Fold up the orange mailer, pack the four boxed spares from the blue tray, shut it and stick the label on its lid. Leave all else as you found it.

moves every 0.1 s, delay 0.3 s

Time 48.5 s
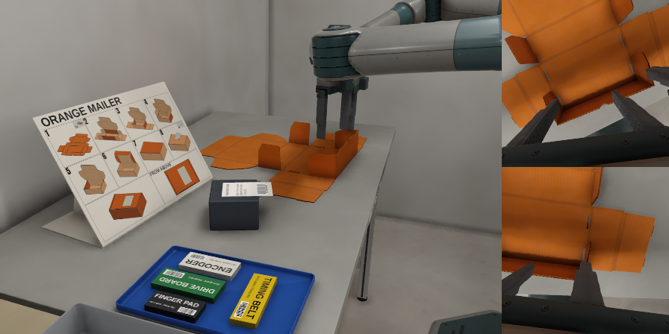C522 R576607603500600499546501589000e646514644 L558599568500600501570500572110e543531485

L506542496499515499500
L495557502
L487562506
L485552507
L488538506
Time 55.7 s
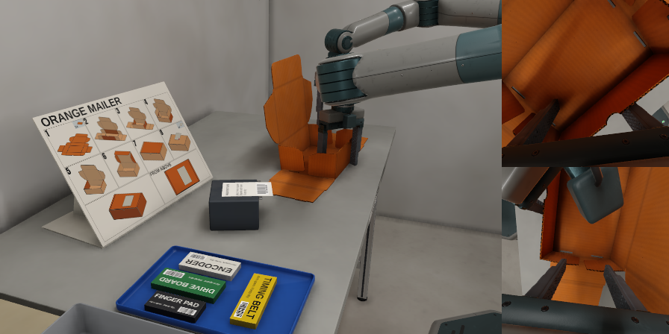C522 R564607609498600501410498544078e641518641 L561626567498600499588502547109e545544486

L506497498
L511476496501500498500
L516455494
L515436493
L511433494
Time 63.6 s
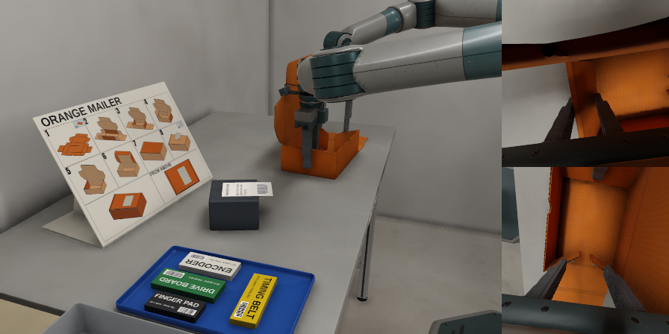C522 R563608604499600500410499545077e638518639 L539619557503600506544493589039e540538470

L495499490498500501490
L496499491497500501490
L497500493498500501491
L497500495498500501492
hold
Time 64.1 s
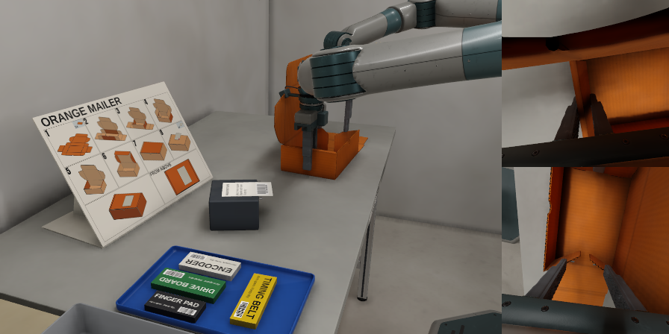C522 R563607604499600499410499545076e638518639 L538621554501600502545498589019e540538470

hold
hold
R506511505 L499504497
R508510509 L499507497
R510508513 L499511497
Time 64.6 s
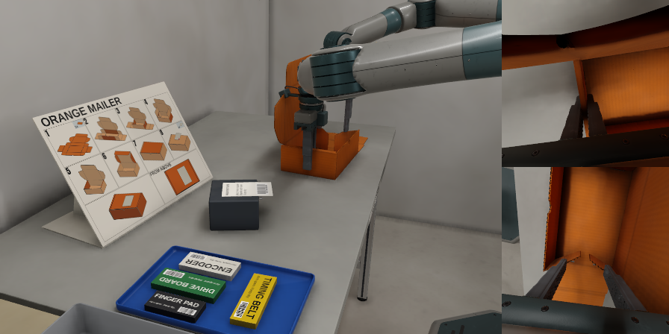C522 R563608604499600500410499544076e638519639 L538621553500600500545500589009e540538470

R510506515 L498514497
R509497511
R507487507501501499500e504492503 L499511497
R507484509501508499500e508489505
R508485515501516500496e511488507
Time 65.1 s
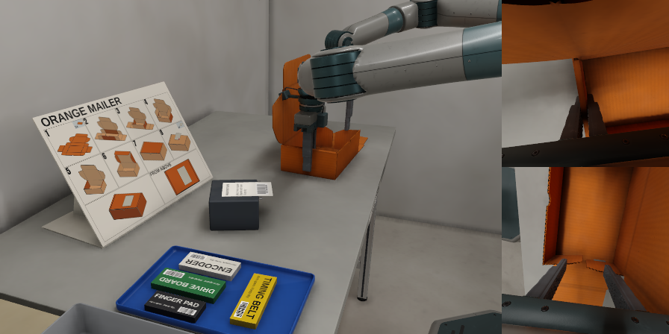C522 R564607607499600499411499545076e640518640 L538622553500600500545500589010e540538470

R511491520500522500500 Le500500502
R512495523500524500496
R512496524500525500500
R512497523500525500496
R512499523500525500500
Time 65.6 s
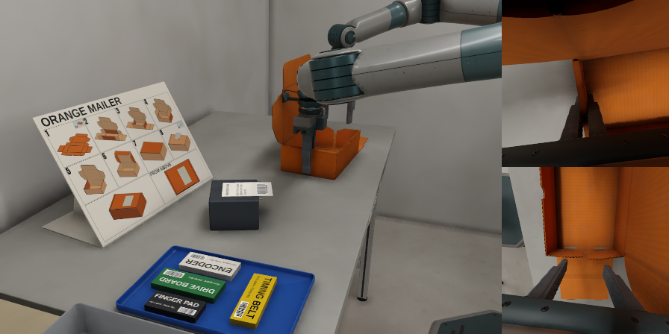C522 R567603612500600500418500557074e644515643 L537623553500600500545500589009e540539470

R512500522500525500493
R512502523500525500500
R512503522500525500489
R512505522500525500500e510501506
R512506522500525499488
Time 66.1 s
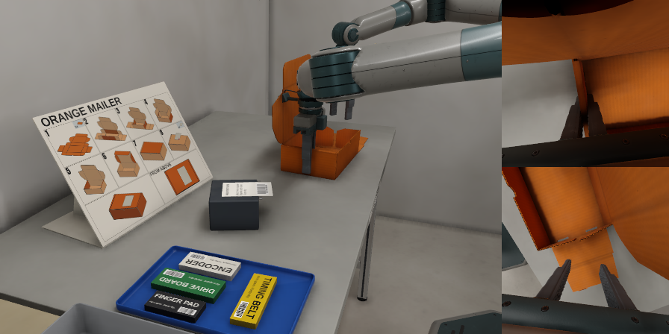C522 R572602622499600500442500582059e651514648 L537623553500600500545500589009e540538470

R512507521500525499500
R512507521500525500489
R512508521500525500500
R511509521500525500489
R510510520500525500500
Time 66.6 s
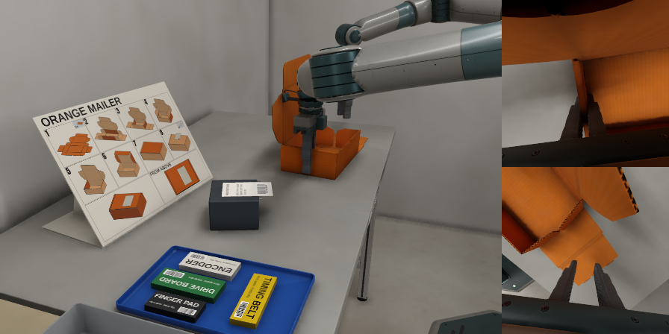C522 R577605633500600500478500598025e657515651 L537623553500600500545500589009e540538470

R510512519500525500487
R511516519501525500500e506508503
R512521520501525500500e506509503
R511526520500525500500
R510528518500524500500
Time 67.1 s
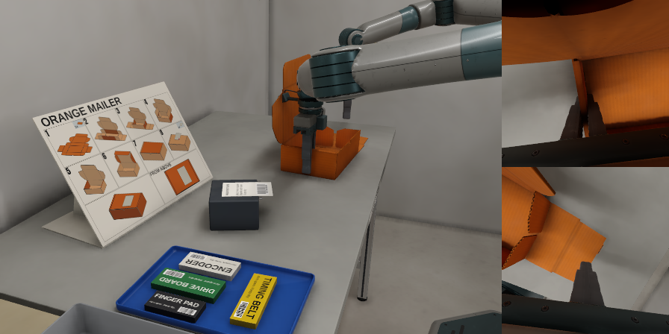C522 R581608640500600499510501600000e662517654 L537623553500600500545500589009e540538470

R508521513500518500500
R504511507
hold
hold
hold
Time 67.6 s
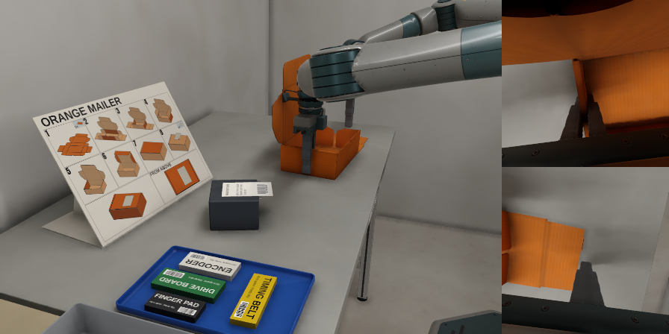C522 R585619649500600500544501590000e665522655 L537623553500600500545500589009e540538470

hold
hold
R500499498
R500498497
hold
R500498497
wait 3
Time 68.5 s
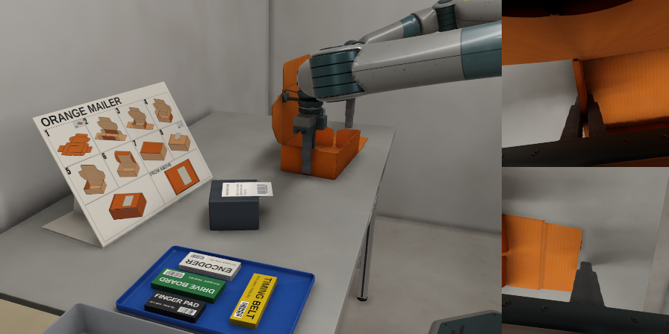C522 R585619649499600500545500589000e666522655 L537623553500600500545500589009e540538470

R501508498 L501504499
R502516497 L501504500
R502521497
R500519497
R499513497
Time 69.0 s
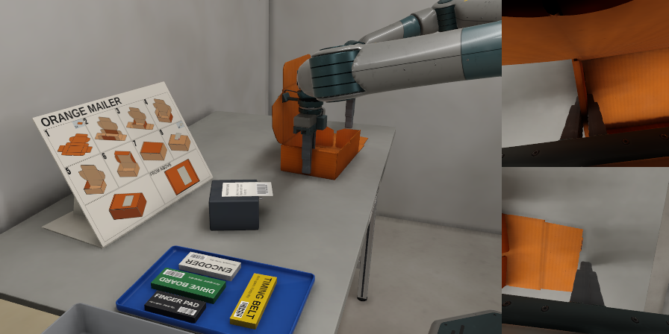C522 R585620648499600500545500589000e665522655 L537623553500600500545500589009e540538470

R499506496
R498501495
R496501492
R496501491
R497500494
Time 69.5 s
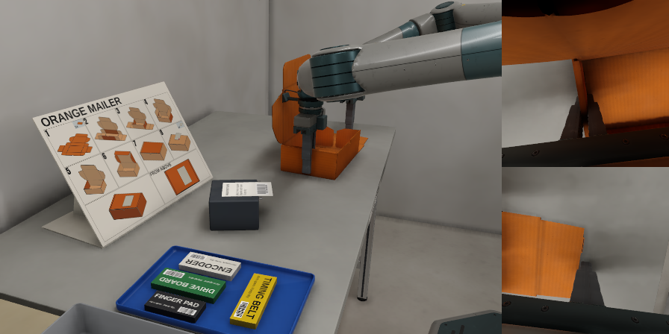C522 R585626648500600500545500589000e664526654 L537623553500600500545500589009e540538470

R498496495498500501500
R498492495495500502500
R497485494492500504500e510497504
R497481493488500506500e515499506
R495478490485500508500e520500507
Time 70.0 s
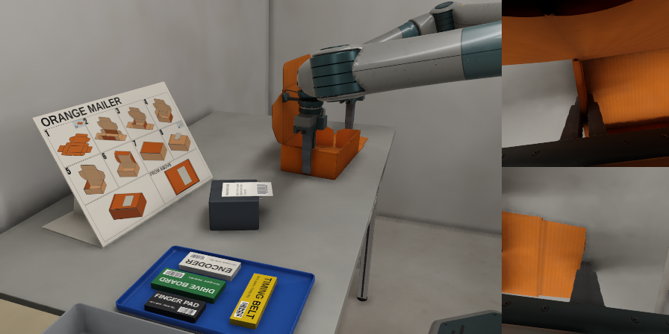C522 R585626647500600500545500589000e664526654 L537624553500600500545501589009e540538470

R494477488482500510500e520505507
R493477486480500511500
R492478484478500512500
R491482482477500512500
R489487479477500512500
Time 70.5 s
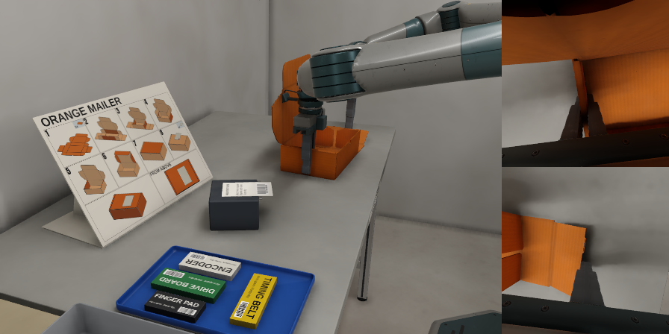C522 R584619645491598483545519587000e670526657 L537624553500600500545501589009e540538470

R488498476479500511500
R486507472483500509500
R486499472489500506500
R485484471e492500498
R484471468e490489499
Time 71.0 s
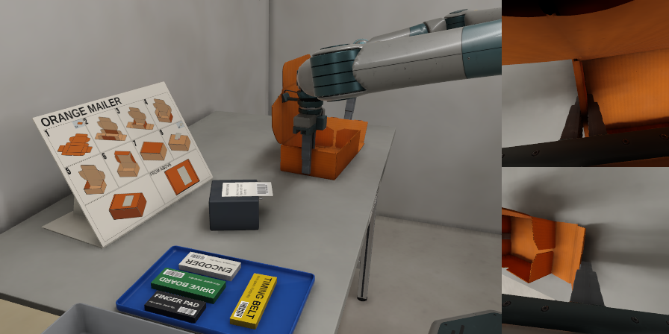C522 R581614638477586455539550577000e678532658 L537624553500600500545500589009e540538470

R484469466499500501514e487485499
R483475466499500500512
R484484467500500500540
R485493469502500499532
R485499468504500498540
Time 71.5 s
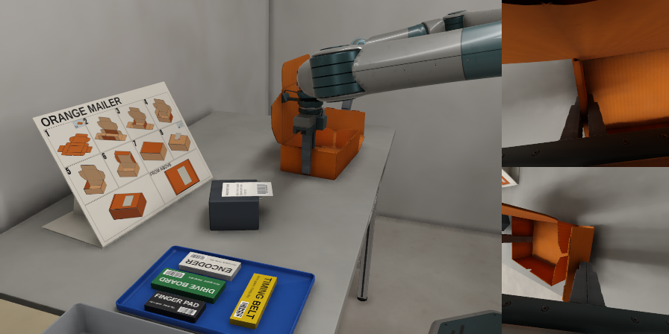C522 R575608628474582449537557573000e676533658 L537624553500600500545501589009e540538470

R483503465507500496535
R482505462510500494528e459484485
R481506461514499493500e454481481
R482508464516499492511e450479477
R487513473517499492500e450483475
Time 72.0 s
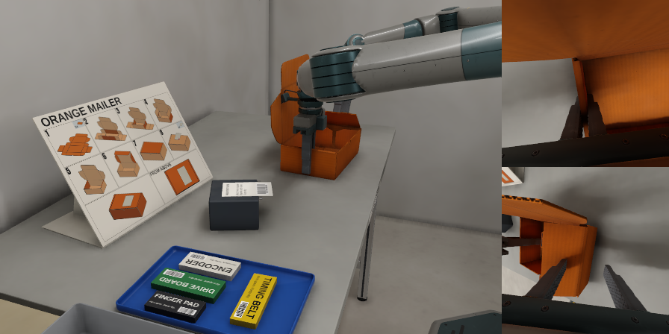C522 R569605615475584452538554575077e669530656 L537624553500600500545501589009e540538470

R492519483518500491485
R497522494518500491500
R500523500518500491474
R503523505517500491500
R504524507515500492486
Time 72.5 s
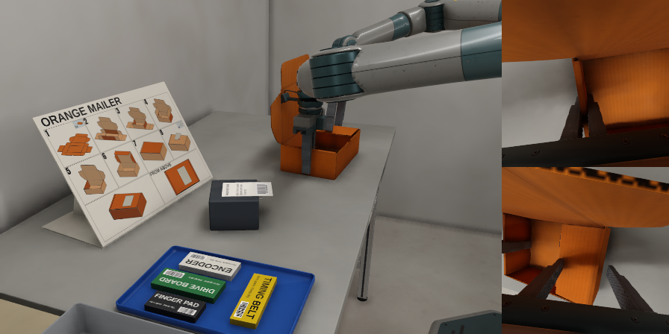C522 R562610602486595473543531585077e651522648 L537624553500600500545500589009e540538470

R505521509513500494500
R505520508510500495490
R506512509508500496485
R505505508505500497478
R505501508 L501503500
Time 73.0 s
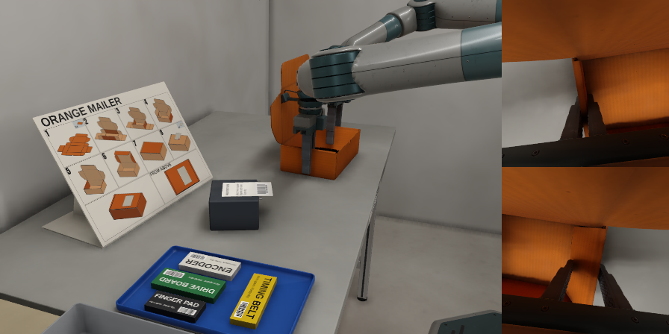C522 R563618603496600492545508589050e639520639 L537624553500600500545500589009e540538470

R505500507501500499490 L501503499
R505499508501500499490
R505499508502500499490 L500503498
R504500506502500499490 L500503497
R503500505502500499490e497498498
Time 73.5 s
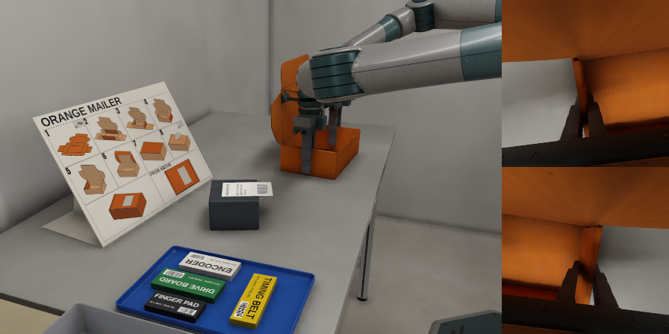C522 R564621606499600498545502589023e638520638 L537624553500600500545500589009e540538470

R503500504502500499491e497497497
R503500503502500499492
R502500502502500500493
hold
R501501501501500500500
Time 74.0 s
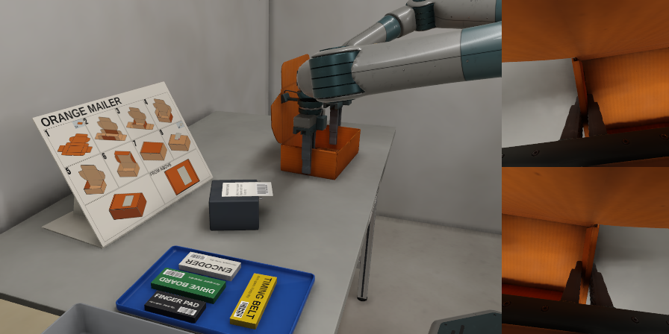C522 R565620608499600499545502589014e638519639 L537624554500600500545500589009e540538470

hold
R501505501
R501509501
R501512501
R501513501 L500501498
R501507500 L501496499
R501500499500500499515 L502492500500500500515
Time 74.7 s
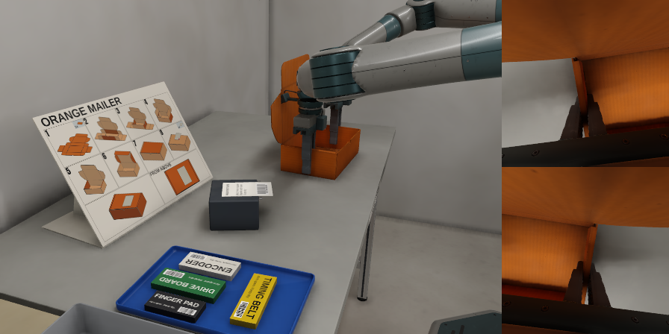C522 R565620608499600499545501589010e638519638 L537624553500600500545500589009e540538470

R501497498 L502491501
L502492501
hold
R501491499 L502491499
R501474500 L501474499
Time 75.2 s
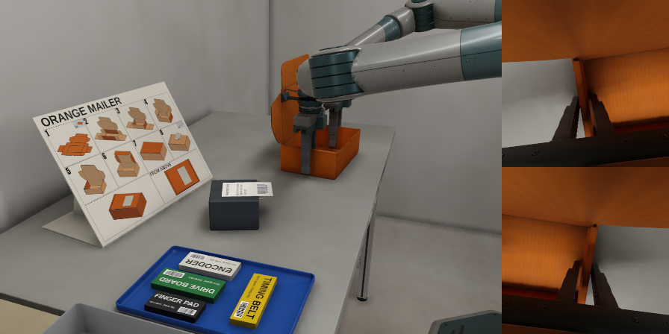C522 R565622608500600500545500589024e637520638 L537623553500600500545500589024e540538470

R501455500e505476503 L501455500
R501444500e507467503 L501444500
R503447502 L500447497
R505465507500500500500 L497466491
R507486511 L494486488
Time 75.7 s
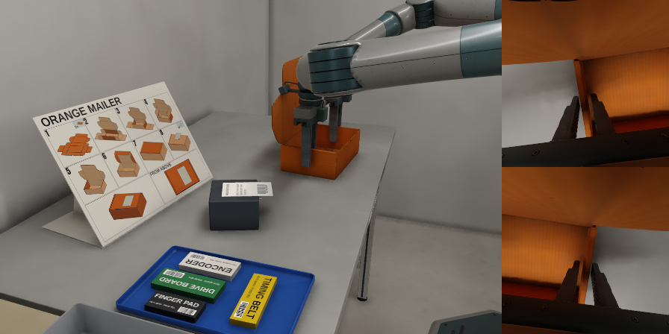C522 R565618608500600500545500589024e638516639 L537618554500600500545500589024e539534469

R505504509 L495504490
R503513505 L498513495
R501517501 L500518498
R501517500 L501517499
L501513499
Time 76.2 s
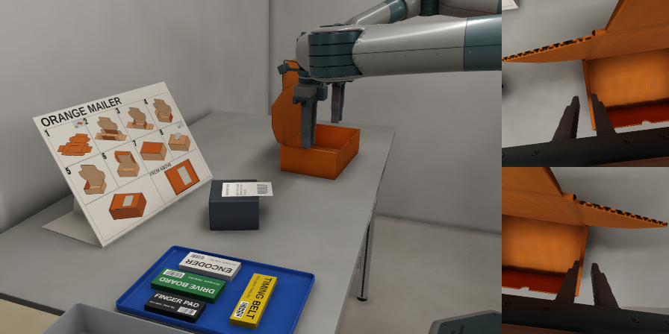C522 R567603610500600500545500589024e642509641 L536603551500600500545500589024e538528466

L501513498499500500500
hold
hold
L501512498
hold
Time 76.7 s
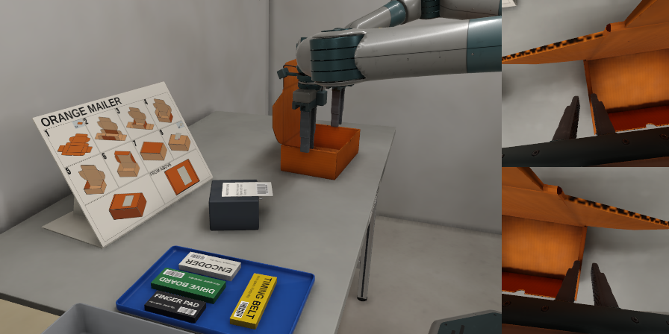C522 R567606611499600500545501589024e642511641 L536606551500600501545499589024e538530466

hold
R502499500 L500500498e500495504
R502486501 L499488496498501500500
R504471505501498501500 L494478483499503500500
R504458509500494503500e514477507 L489470466499505500500
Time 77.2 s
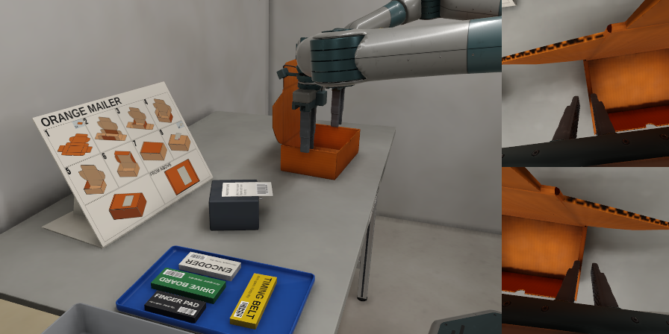C522 R566606611499600499545501589024e642512641 L536606551500600501545499589024e538530466

R506460510499488506500 L487472449500511501500
R504470509498482508503 L486482440500516500504
R502481509498479509500 L484493435500520500500
R500485510497477509503 L482499434499520499503e504498441
R500486510497477510500 L483501432499520500500e507497440
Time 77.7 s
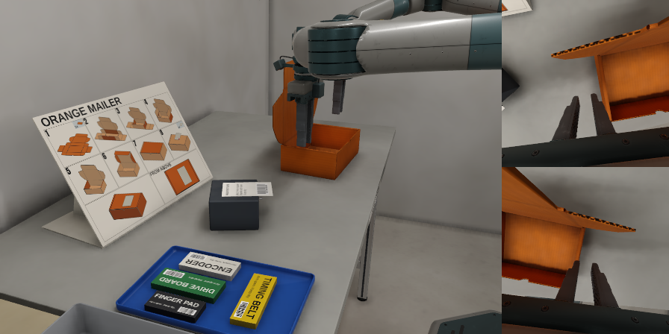C522 R567595614496600499538503592024e646505644 L532598540500600500552500586026e537525457

R501485510497477510500 L484501432499520500503e510497440
R502485510497477510500 L484500431500520500500e513497440
R503484509497476510503 L484500431500520500503
R502485510497476510500 L483500431500520499500
R502485510497476511500 L483501432499520500503
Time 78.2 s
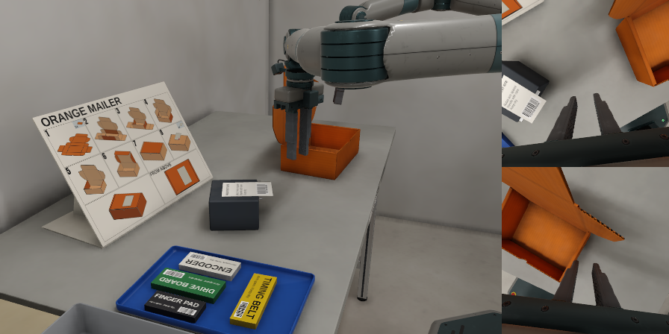C522 R567588618484598491506510599028e657505650 L525598513500600500574500567034e539523432

R502485511497477511500e519508509 L483501432499520500500
R503485510497477511504 L483501432499520500504
R503484510498477510500 L484500432499520500500
R503484509497476510500 L484500432500520500503
R503484509497476510500 L484501432500520500500
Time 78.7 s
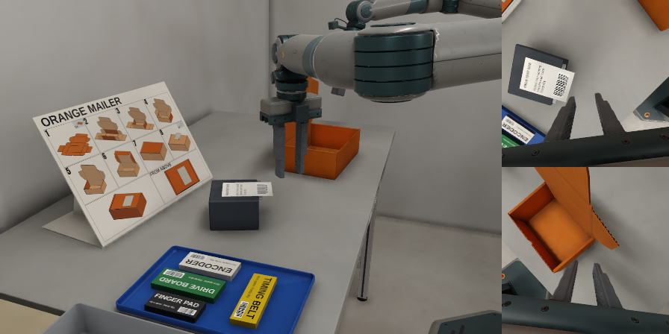C522 R568582622475595480471512595036e667508655 L518598485500600500590500544044e547523408

R503485510497476511503 L483502431500521500503
R504485510497477511500 L483504432499521500500e525497466
R504484510497477511500 L483505432499520500503
R504484510497477510500 L484509433499520500500
R504484510497477510504 L484512433500520500503
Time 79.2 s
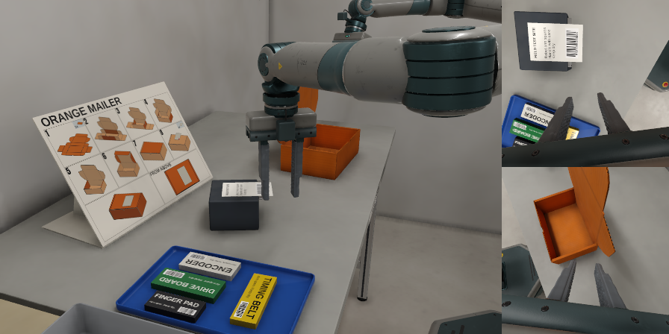C522 R569576626470590467440509579038e673512658 L511599457500600501599500517050e558523389

R504484509497476510500e497508499 L485517434500519500500
R504485509498477510500e493505498 L484519435500519501506
R504489506498484508500 L485521435500519501500
R503495503499491504500 L485521438499518501500
R502497501 L490513455499513501500
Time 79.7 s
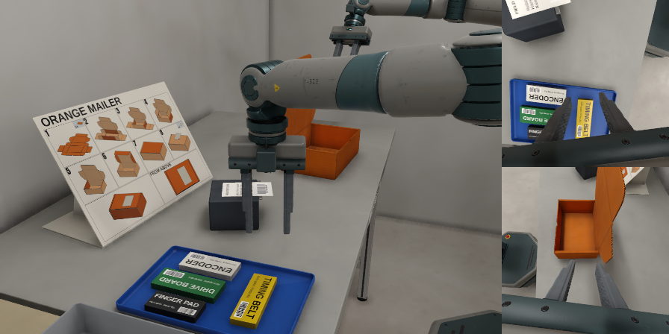C522 R570570630471584454417502555042e675517658 L504604430501600501599499489062e568522378

L495507476
L499501492
hold
hold
hold
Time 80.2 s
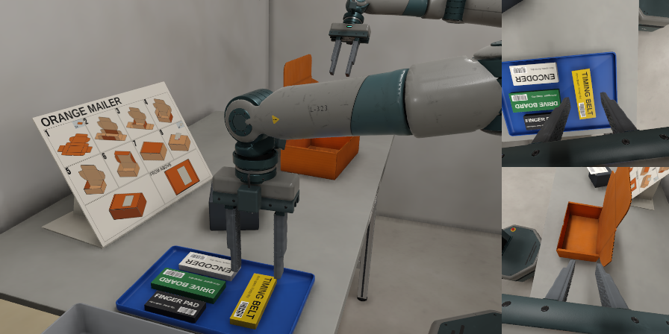C522 R570568631472582450411498546042e674517658 L499610411501600500595500470062e573524373

hold
R502499500
R503499501
R503499502 L502498500
hold
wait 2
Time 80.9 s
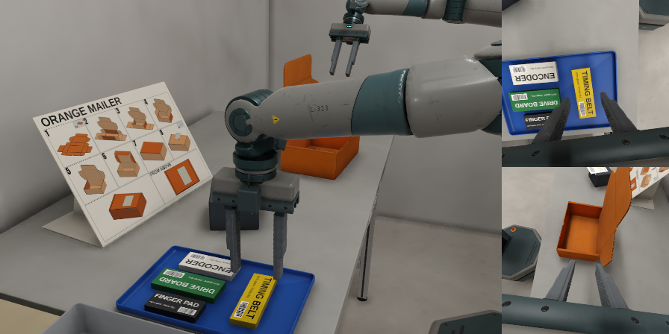C522 R570568631473582450411498546042e674517658 L499610411500600500595500470062e573524373

L499517497e494500505
L498533495500500500494
L498540495
L499535497
L501522499
hold
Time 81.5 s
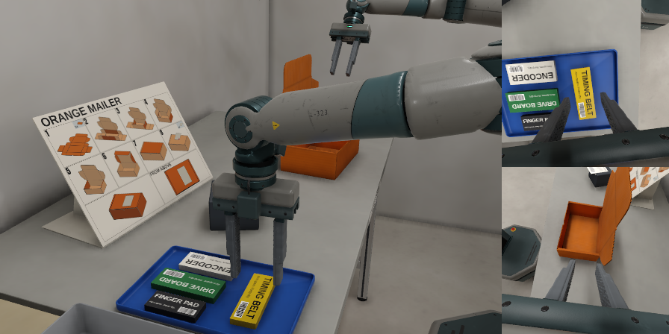C522 R571568631472582450411498546042e674517658 L499614410500600500595500470059e572524374

hold
hold
hold
L501498500500500500460
L501498500500500500460
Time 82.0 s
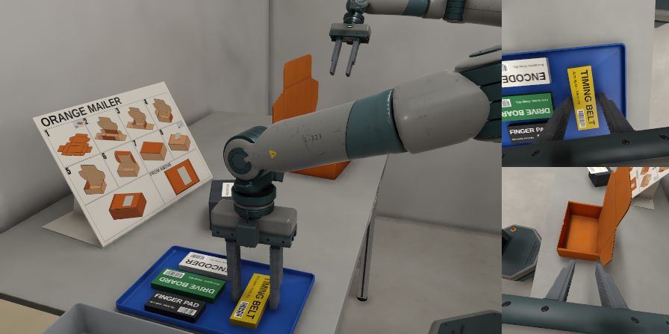C522 R571568631473582450411498546042e675517658 L498624409500600500595500470056e571526375

L501498500500500500460
L501498500500500500490
L501498500500500500490
L501499501500500500490
hold
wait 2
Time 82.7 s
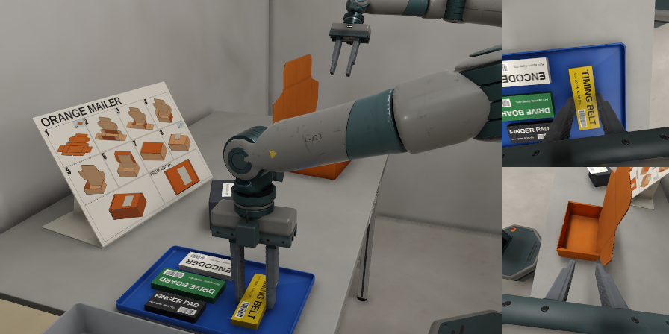C522 R571568631472582450411498546042e674517658 L498624409500600500595499470042e571526375

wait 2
L503477506
L505456514
L508446529500501501500
L513451544
L516461556500502500500
L517467563500502499500
R501500500 L518473566500502499500
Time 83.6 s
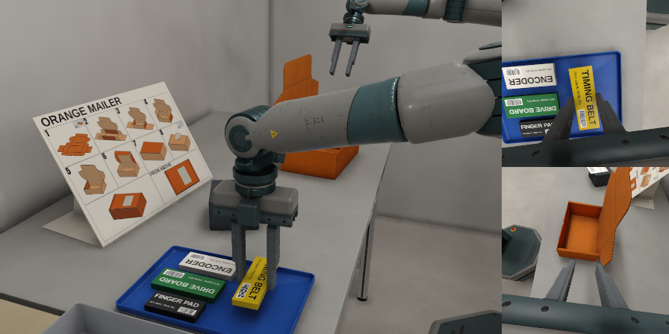C522 R571568631473582450411498546042e674517658 L499614413500600500595500470042e572524374

L518477568500502499500e476496525
L519483569500502500500e474497529
L519488570501502500500e472497533
L519493570501502500500e472499535
L519496571501502500500e470500541
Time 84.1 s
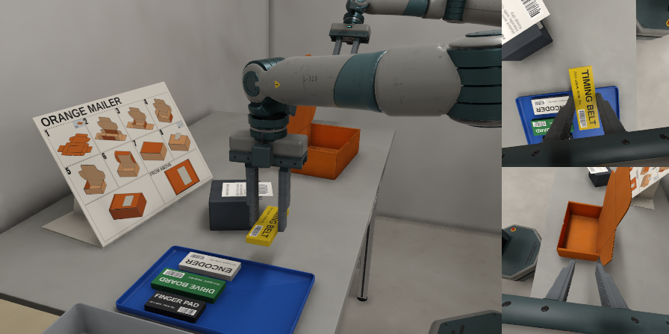C522 R571568631473582450411498546042e674517658 L505601438500600499594500467042e567523379

L520498571500502500500
L520498571500502500500
L520498571500502500500
L519498571501502500500
L519498571501502500500e474500557
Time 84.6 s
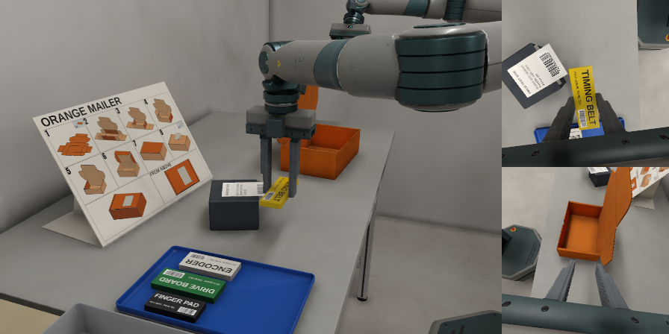C522 R571568631473582450411498546042e675517658 L512598463500600500594500465042e555522393

L519498571501502500500
L519497571500503500500
L520497570
L520498570500502500500
L522499570501502500500e488502565
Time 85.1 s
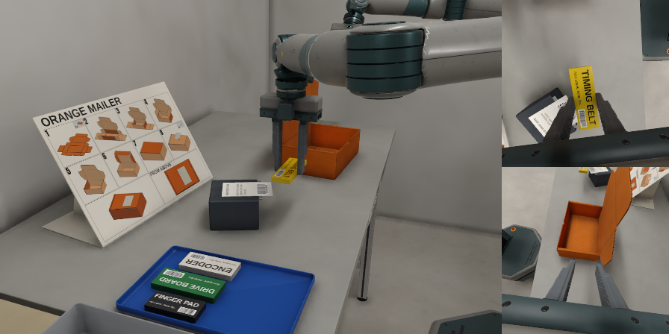C522 R571568631473582450411498546042e675517658 L520598495500600500593500462042e544523414

L524499569501502500500e491500566
L527499568501502500500
L531500566501502501500
L533500565501502501500
L534500565501502500500
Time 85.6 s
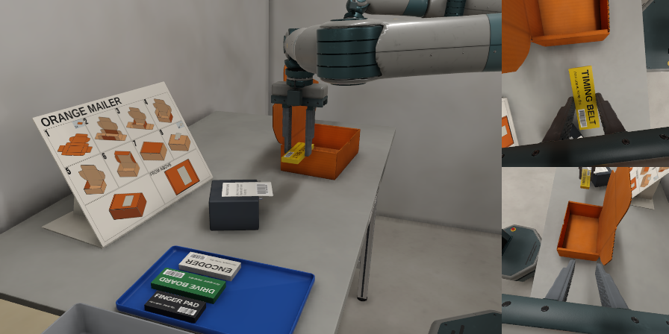C522 R571568631472582450411498546042e675517658 L527598524500600499591499459042e538523440

L535500564500502500500
L535501564500502500500e511502567
L534504563501502501500e515503566
L531516558501502501500e517511561
L528530552e519520555
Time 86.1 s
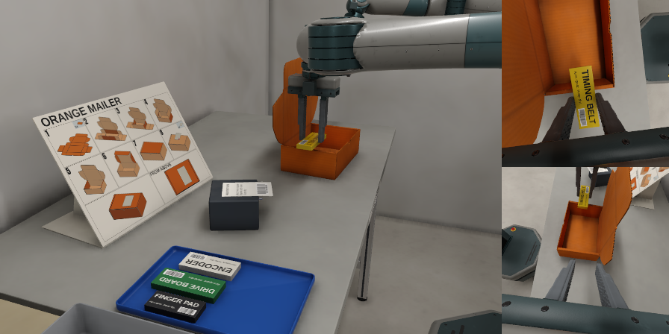C522 R571568631472582450411498546042e675517658 L540598551500600499590499457042e538524467

L522548539501501500500e518531543
L516558527e516536531
L509557516
L505549508
L503532502
